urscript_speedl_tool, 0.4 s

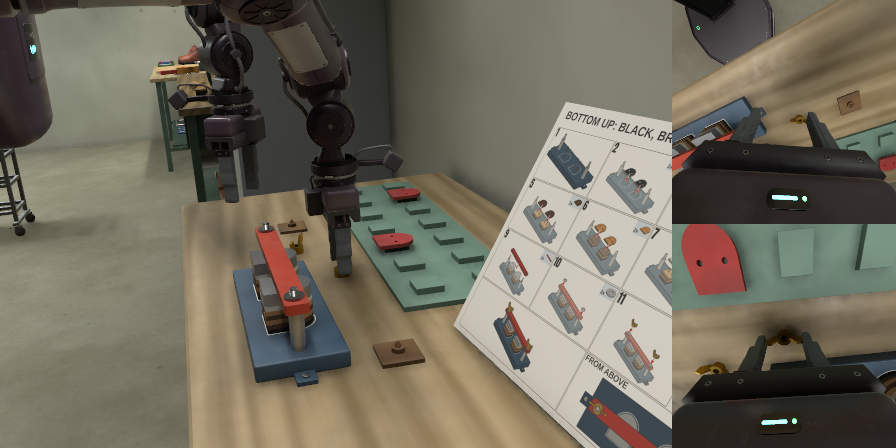R -18 371 956, 0 100 0, 18 0 -98, 51. L -168 273 1043, 1 100 0, 30 0 95, 66. Base. Camera 398, -2 31 95, 100 7 0

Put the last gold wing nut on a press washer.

speedl(in_tool([-0.011, 0.028, -0.108, 0.00, 0.00, -0.10]), a=5) # right
rq_move(160) # right
speedl(in_tool([0.000, 0.000, 0.000, 0.00, 0.00, 0.00]), a=5) # left
rq_move(101) # left
set_base([0.000, 0.000, 0.000])
